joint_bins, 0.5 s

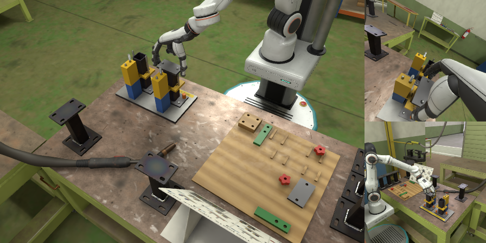R joints 23 3 119 -62 52 89, 517 -309 208, 17 -3 -98, -1 -100 3, 117, tips 22 -3 177, 34 135 178, 9 135 178, -14 57 94, -30 55 84. Torso joints 341. Base. Camera 1274 324 981, -52 -40 -76, -57 82 -5

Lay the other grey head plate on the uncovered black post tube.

128 124 125 132 134 119 219 128 128 128 128 128 128 128 128 128 128 128 128 128 128 128 128 128 128 128
